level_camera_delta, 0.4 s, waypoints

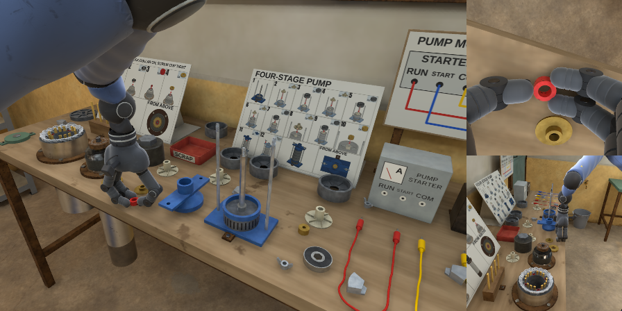R -252 481 621, 0 100 -1, -96 1 29, 15, tips 0 -22 158, 15 15 160, -15 15 161. Camera 486, 1 48 88, 100 -2 0

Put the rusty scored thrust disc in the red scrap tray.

R491386511501505500521t500493500i500513500m500513499
